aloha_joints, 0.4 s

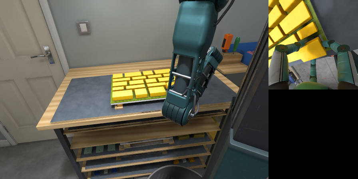R joints 102 -16 137 57 -98 123, 171 -231 972, 29 -10 -95, -88 37 -31, 60, tips 0 -37 152, 33 19 153, -35 20 152. Torso joints 769. Base. Camera 12 450 1404, 45 -70 -55, -86 -50 -5
[1.775, -0.272, 2.383, 1.002, -1.714, 2.142, 0.41, 0.000, -0.037, 0.152, 0.033, 0.019, 0.153, -0.035, 0.020, 0.152, 0.769, 0.000, 0.000, 0.000]

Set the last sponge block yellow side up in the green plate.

[1.766, -0.263, 2.362, 0.992, -1.703, 2.150, 0.31, 0.000, -0.032, 0.151, 0.026, 0.016, 0.151, -0.028, 0.016, 0.151, 0.769, 0.000, 0.000, 0.000]
